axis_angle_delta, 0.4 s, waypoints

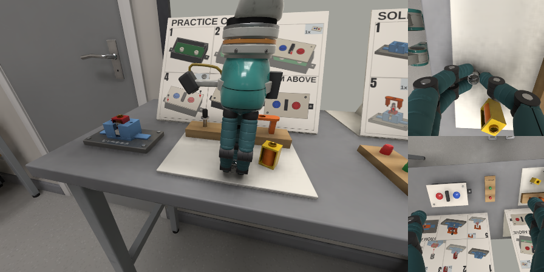R 402 -309 375, 0 0 -100, 0 100 0, 126, tips 0 -75 146, 12 74 147, -12 74 147. L 407 23 25, -1 0 -100, 100 1 -1, 7, tips 0 13 147, 12 -12 148, -12 -12 148. Base. Head 14 28. Camera 196 22 178, 86 21 -47, 24 -97 0

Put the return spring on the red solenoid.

right position: 0.0 0.0 0.0
left position: 0.0 0.0 0.3; gripper: 0.0; thumb: 0.0 -0.7 -0.3; index: 0.0 0.6 -0.2; middle: 0.0 0.4 -0.2
base: 0.0 0.0 0.0
